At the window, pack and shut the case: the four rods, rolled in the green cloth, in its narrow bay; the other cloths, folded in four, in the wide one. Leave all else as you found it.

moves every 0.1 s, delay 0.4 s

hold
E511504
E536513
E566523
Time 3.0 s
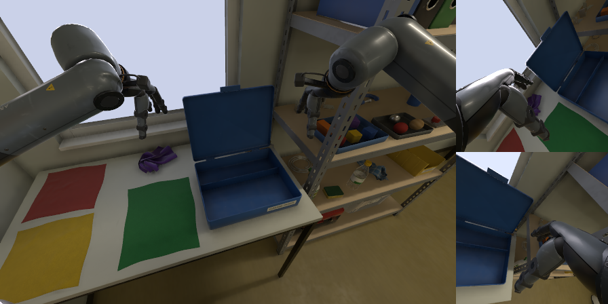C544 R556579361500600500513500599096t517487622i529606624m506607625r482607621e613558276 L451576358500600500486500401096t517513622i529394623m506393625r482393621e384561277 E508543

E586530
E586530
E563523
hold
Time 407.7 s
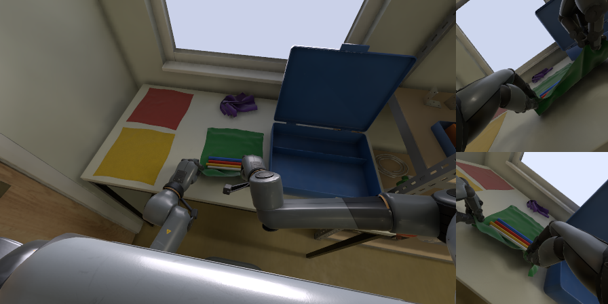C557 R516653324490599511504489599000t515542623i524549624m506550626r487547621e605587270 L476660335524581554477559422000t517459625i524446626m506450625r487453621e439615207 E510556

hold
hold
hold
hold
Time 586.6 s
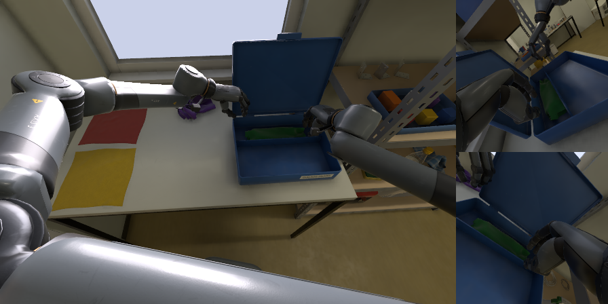C557 R573633358499599514494486599020t517529623i525565624m506565624r486566621e622575251 L512632379534594503407534490020t517472623i525435625m506435625r486435621e422562315 E510556

Rt514504501i501511502m500505502r500501500
Rt539523492i504540498m500519505r499512502
Rt550542477i506558487m500554500r496542500
Rt537556462i507562472m500576481r494559490
Rt504556457m500560478r494563475
Rt489538470i502519485m500531481
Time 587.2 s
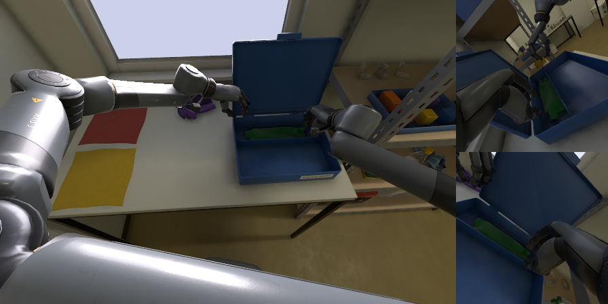C557 R573633358499599514494486599021t519529624i525567625m506566625r486566621e622575251 L512632379534594503406534491020t517472623i525435625m506435625r486435621e422562316 E510556

Rt491515488i500503497m500509492r499512491
Rt496500501i499491509m500498501r500499500
Rt497485510i496461525m500457517r502478513
Rt488472513i492428526m500412502r506432512
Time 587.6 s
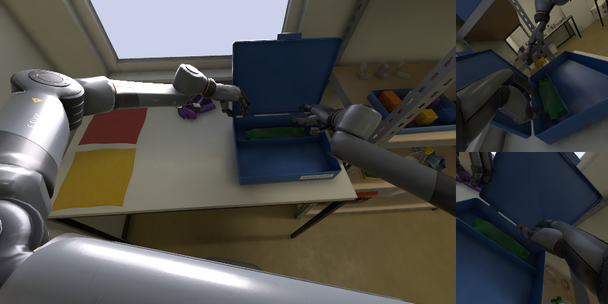C557 R573633358499599514494486599037t572584589i532635604m506639615r480624614e622575251 L512632379534594503406534491020t517472623i525435625m506435625r486435621e422562316 E510556

Rt476460508i492421514m500409471r508408479
Rt469459498i495446502m500440455r506426455
Rt476470493r502467453
Rt486485495
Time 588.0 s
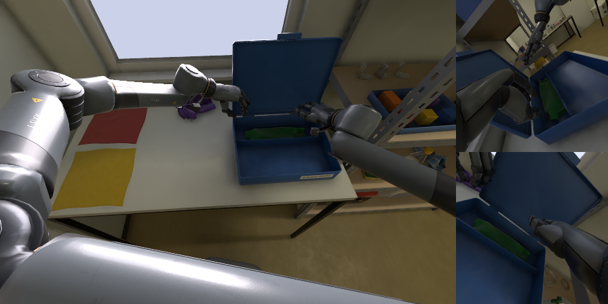C557 R573633358499599514494486599019t561597579i532628610m506637615r479634607e622575251 L512632379534594503406534491020t517472623i525435625m506435625r486435621e422562316 E510556

Rt490493494i500499500m500498493r500500492
Rt490495497i500503500m500500495r500500497
R497501503501500500500t491497494i500503501
R494502507503500500500t491497495
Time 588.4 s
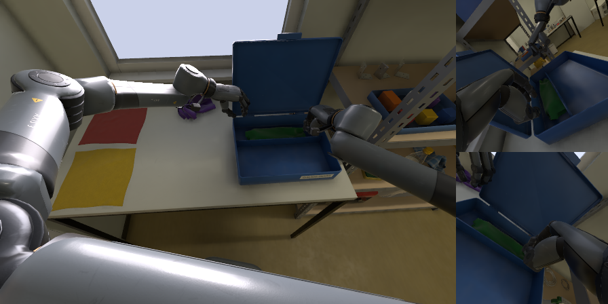C557 R573633358499599514494486599000t535552587i524548624m506545583r487541576e622575251 L512632379534594503406534491020t517472623i525435625m506435625r486435621e422562316 E510556

R491504512504500500500t491496496i501512505
R489506516505500500500t491496495i501510504e491512509
R486508519507500500500t492496496
R485510521507500501500t492496495i501514507
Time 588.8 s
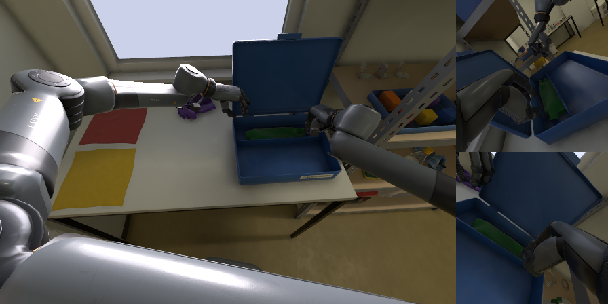C557 R572633359499599514494486599000t535547586i522534617m506544576r487540567e622576251 L512632379534594503406534491020t517472623i525435625m506435625r486435621e422562316 E510556

R485512521506500501500t496499497i501507503
R485513522506500500500t498500498
R485515521505500500500t498500499i500501501
R486516521t498501499i500501501
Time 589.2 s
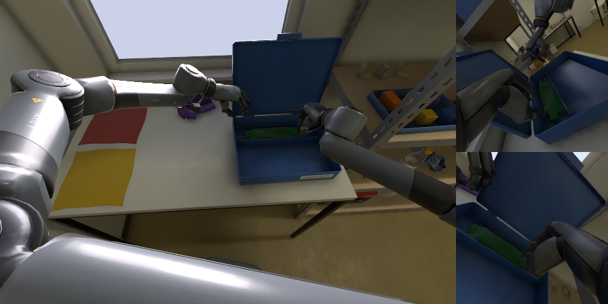C557 R568636366499598522493478597000t530543584i523542621m506544575r487540567e617581255 L512632379534594503406534491020t517472623i525435625m506435625r486435621e422562316 E510556

R486516521i500499500
R486516520501500500500
R488519518
R491522515t500501500i500499500
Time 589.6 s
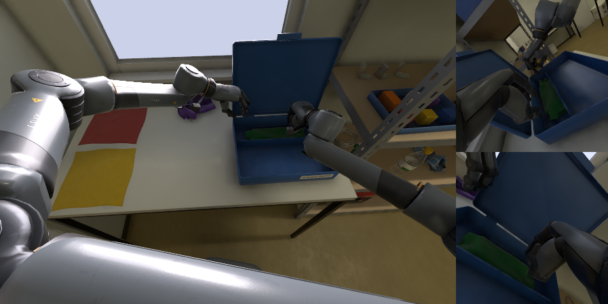C557 R561641375498596529493470595000t525543581i524549624m506544575r487540567e609590261 L512632379534594503406534491020t517472623i525435625m506435625r486435621e422562316 E510556

R495523510
R498522504e488507503
R500517501
R501511500
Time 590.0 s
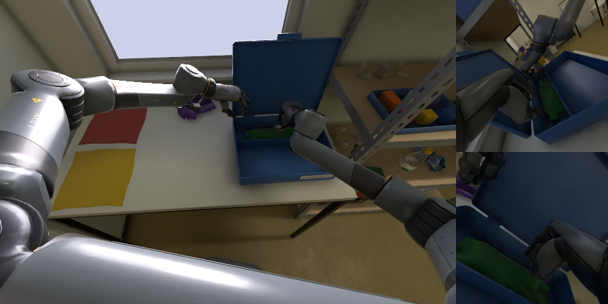C557 R555649384498595530493470595000t524543581i523547624m506544575r487540567e599595268 L512632379534594503406534491020t517472623i525435625m506435625r486435621e422562315 E510556

R500506499
hold
R500500500
hold
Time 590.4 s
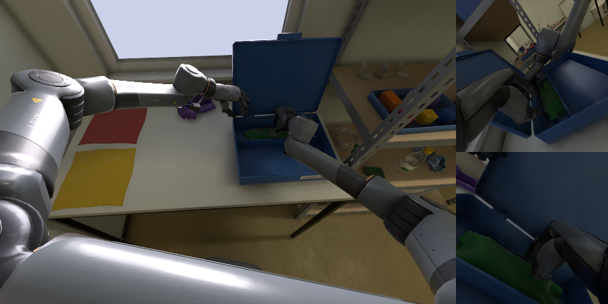C557 R554658387498595531493469595000t524544581i523547624m506544575r487540567e593598270 L512632379534594503406534491020t517472623i525435625m506435625r486435621e422562315 E510556

hold
R500501500
R500502500
R500503500
R500503500
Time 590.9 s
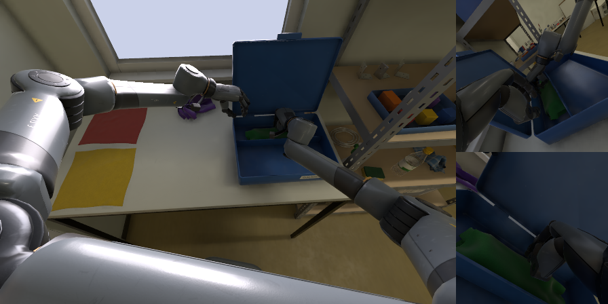C557 R554660387498595531493469595000t524544581i523547624m506544575r487540567e592599270 L512632379534594503406534491020t517472623i525435625m506435625r486435621e422562315 E510556

R500504500
R500504500
R500504500
R500503500
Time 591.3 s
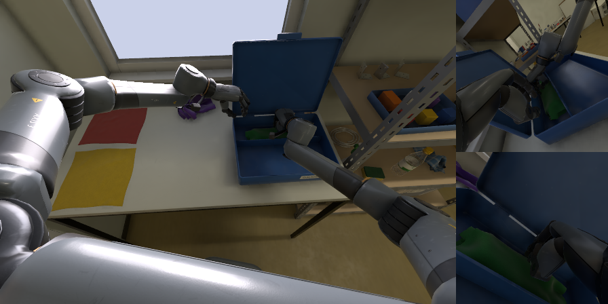C557 R554661387498595531493469595000t524544581i523547624m506544575r487540567e592599270 L512632379534594503406534491020t517472623i525435625m506435625r486435621e422562316 E510556

R500503499
R501503499
R501503500
R500503500
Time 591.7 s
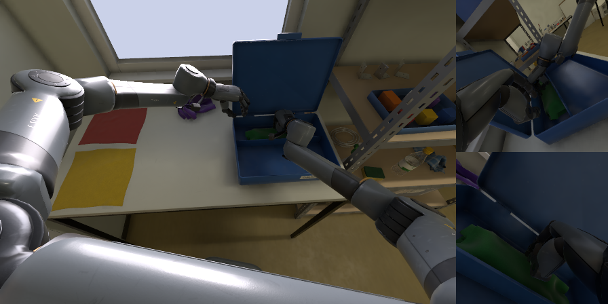C557 R554662387498595531493469595000t524544581i523547624m506544575r487540567e591600270 L512632379534594503406534491020t517472623i525435625m506435625r486435621e422562315 E510556

R499504500
R500500500
hold
R500500500
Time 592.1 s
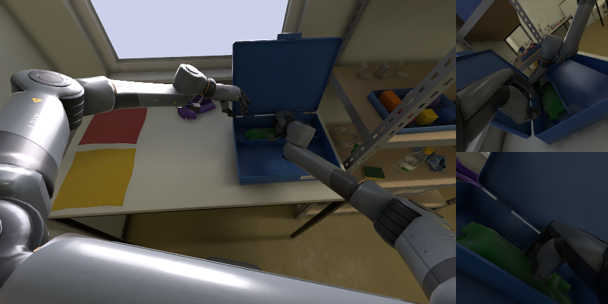C557 R554664387498595531493469595000t524544581i523547624m506544575r487540567e590601270 L512632379534594503406534491020t517472623i525435625m506435625r486435621e422562316 E510556

hold
hold
hold
hold
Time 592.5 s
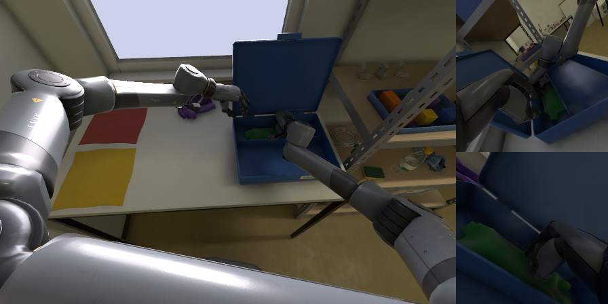C557 R554664387498595531493469595000t524544581i523547624m506544575r487540567e590601270 L512632379534594503406534491020t517472623i525435625m506435625r486435621e422562316 E510556

hold
hold
hold
hold
hold
